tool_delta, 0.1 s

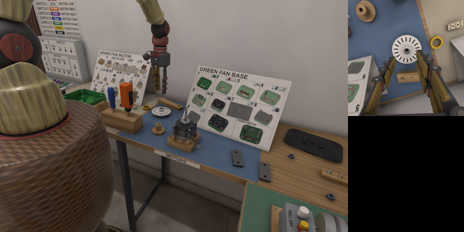R -62 329 885, -1 100 -1, -71 0 70, 45. Base. Camera 484, 1 48 88, 100 -3 0

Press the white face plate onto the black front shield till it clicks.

R492500537501499480500
